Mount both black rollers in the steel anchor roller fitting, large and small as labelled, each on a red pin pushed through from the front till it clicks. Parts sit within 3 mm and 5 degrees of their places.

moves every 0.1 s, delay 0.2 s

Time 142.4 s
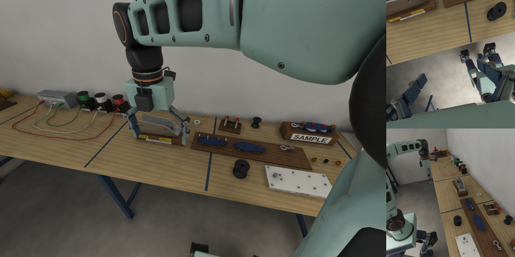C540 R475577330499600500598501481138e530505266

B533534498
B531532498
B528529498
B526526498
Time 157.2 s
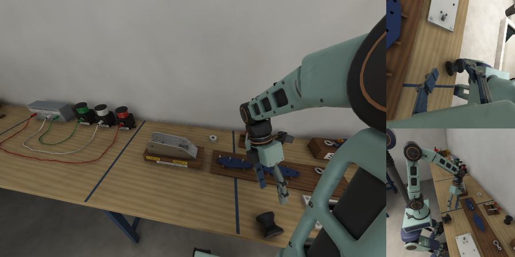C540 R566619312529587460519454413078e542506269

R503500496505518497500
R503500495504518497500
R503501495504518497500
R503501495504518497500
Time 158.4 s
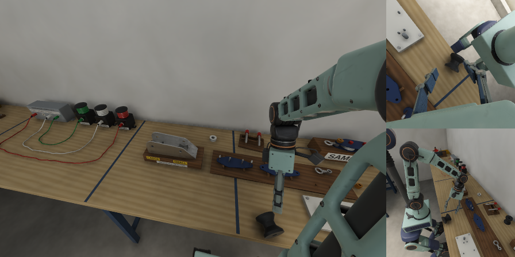C540 R570621306506591459442470424078e544506267

R499506498501519497500
R499505497500518497500
R499505498500518497500
R499505498500518497500
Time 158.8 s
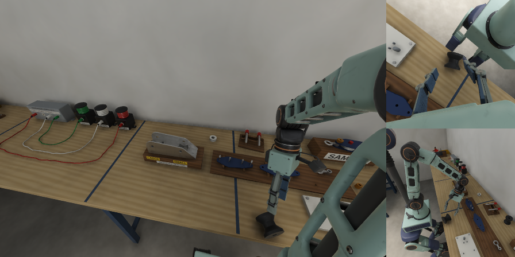C540 R569623305498591459419474447078e545506269

R499505497499518497500
R499505497499517497500
R499504499499515497500
R499503499499512498500
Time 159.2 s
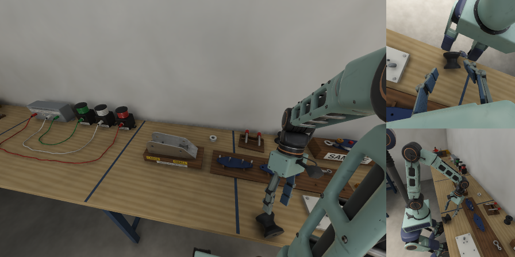C540 R569625304492591459408477467078e546507270

R499502499499508499500
R500501499500505499500
hold
R500500500500500500500
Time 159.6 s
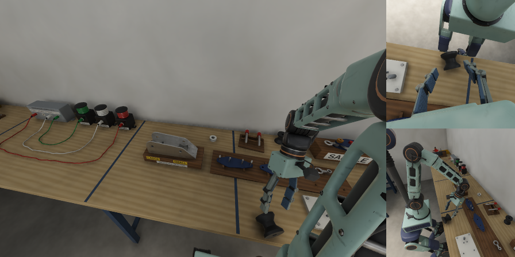C540 R569626304488591460404479481078e547507271

hold
hold
R499503499
R499506497
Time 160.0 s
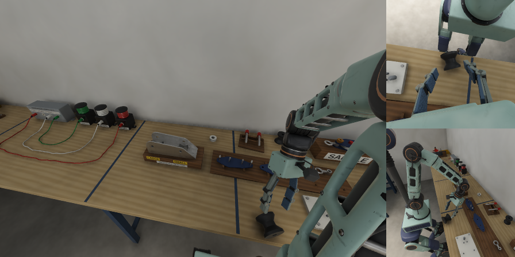C540 R569626304488591460404479481078e547507271

R499511495
R498515493
R497519492
R497521490500499500500
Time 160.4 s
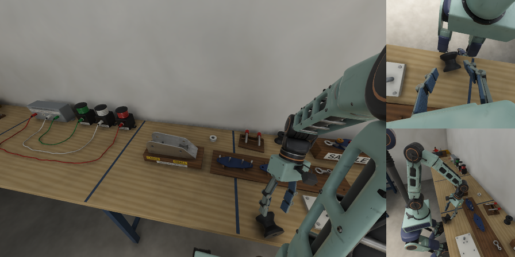C540 R568631302488591460404479481078e548507273

R498521490
R498519491
R498516493
R498513494
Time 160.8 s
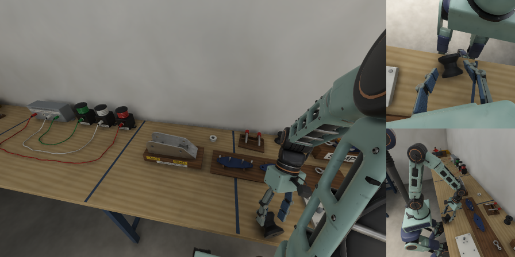C540 R567640298489591459404479480078e549509277

R499508496
R499504498
R500502499
R500501500
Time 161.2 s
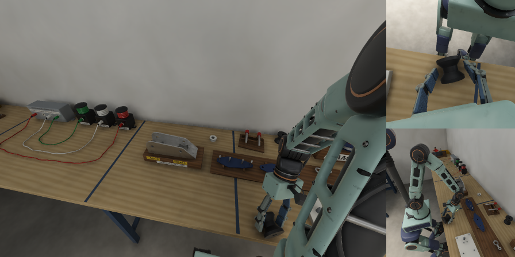C540 R566644296489591459404479480078e550509279

hold
R500500500500500500460
R500500500500500500460
R500500500500500500460
R500500500500500500460
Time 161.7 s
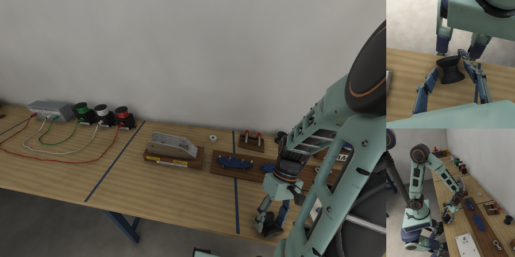C540 R566644296489591459404479480072e550510279

R500500500500500500460
R500500500500500500490
R500500500500500500490
R500500500500500500490
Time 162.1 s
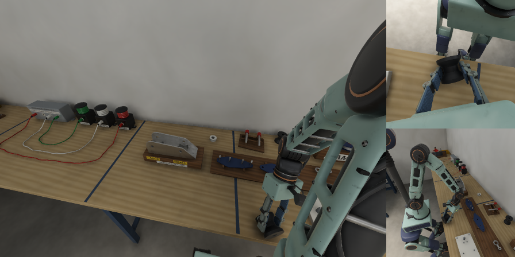C540 R566644296489591460404479480052e550509279

hold
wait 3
R500498500
R500494500
R500488500
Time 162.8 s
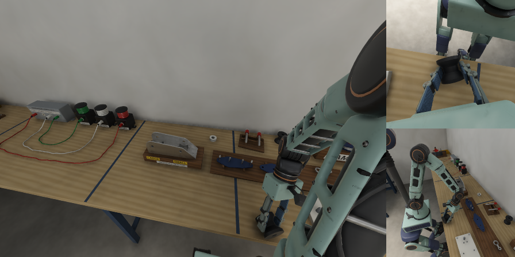C540 R566644296489591460404479480051e550509279

R499484500
R497479503501498501500
R494475505502495502500
R490474507503492503500
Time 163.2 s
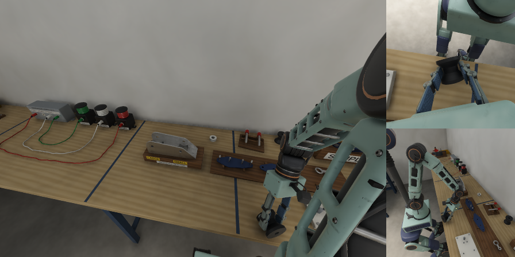C540 R566637296489591460405479479050e547507273

R486476510505490504490
R483477513506487504500
R480478515507484505500
R478479516508483505500
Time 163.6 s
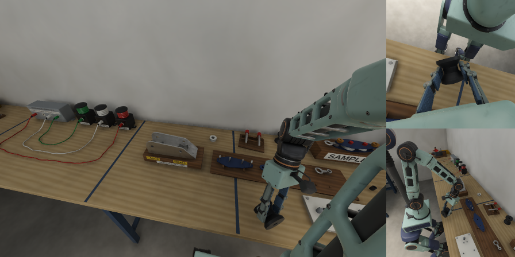C540 R559625301491594466412477460050e543505262

R478479516508483505500
R477482517508483504500
R476485518508483504500
R475490518508483503500
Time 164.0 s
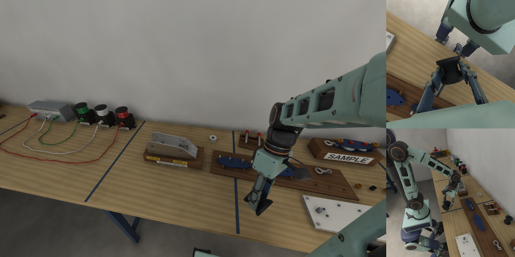C540 R550618307492596475425478438050e540504253

R474493519508483503500
R474495520507483502500
R473496521507482502500
R473497520508482502500
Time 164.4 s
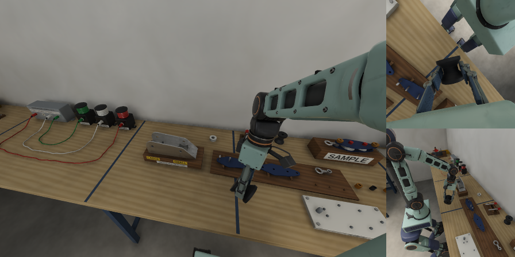C540 R538614317495599485447484416050e538504250

R473497520508482501500
R472497520507482500500
R471497521507482500500
R472497521507483500500
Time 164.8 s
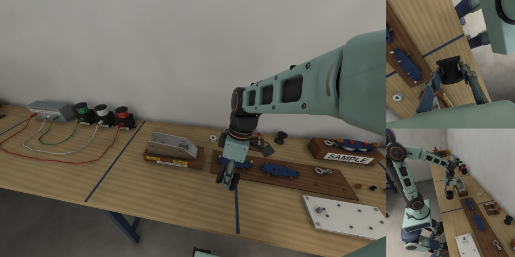C540 R527613324497600493469493405050e538504251

R473497520507482499500
R473497520507482499500
R472497520507482499500
R472496520507482498500
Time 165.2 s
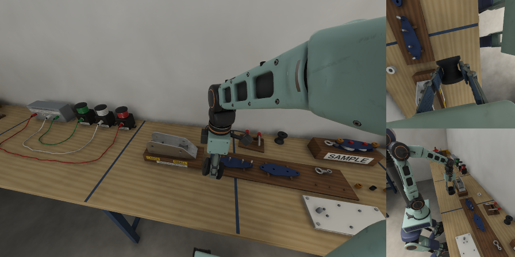C540 R515612333499600503496503400050e537504255

R472496520507482497500
R472496521507482497500
R472497521507482497500
R473497520506483496500
